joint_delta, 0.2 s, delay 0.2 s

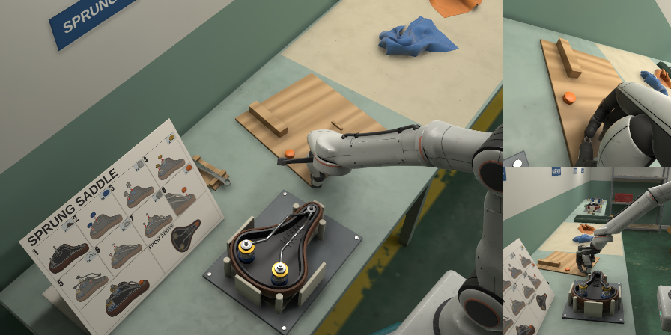R joints -2 8 124 -69 41 86, 590 -83 5, 3 -3 -100, 65 -76 4, 0, tips 24 50 154, 26 81 156, 9 62 100, -14 57 89, -30 56 80. Torso joints 371. Base. Camera 9 748 1256, 44 -45 -77, -72 -70 -1

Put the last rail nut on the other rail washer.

R499497500505504492501t500501499i500498500m500501495r500502496l500501497 B500500500
